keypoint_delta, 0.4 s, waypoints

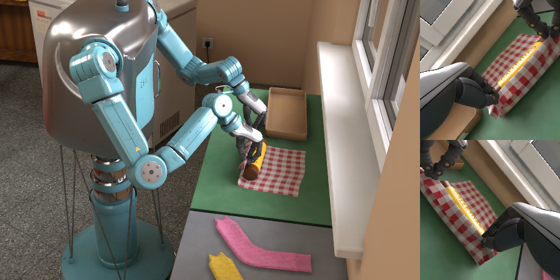R 149 878 1278, 0 100 0, 100 0 5, 0, tips 14 37 125, 19 49 125, 4 48 126. L 178 878 1451, 0 100 -1, -93 1 36, 0, tips 14 -42 125, 22 -48 125, 5 -47 125. Base. Camera 955, 2 54 84, 100 -4 0

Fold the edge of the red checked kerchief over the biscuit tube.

R504500499502500501502500501t504524491i501485494m501492496 L505500499501500500501500500t503478491i498513494m500506497 B500500500
